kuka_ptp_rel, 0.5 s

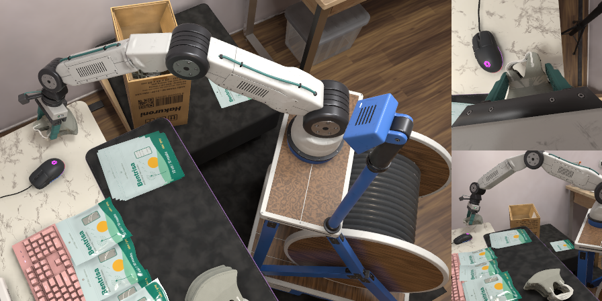R joints -8 59 60 25 45 120, 1069 154 466, 25 34 -91, 79 -61 0, 73. Camera 366 785 1848, 8 -45 -89, -97 -26 4

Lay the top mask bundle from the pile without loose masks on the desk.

PTP_REL {A1 -0.90, A2 5.07, A3 -2.82, A4 0.65, A5 -2.68, A6 0.24}
GRIP(72.0)
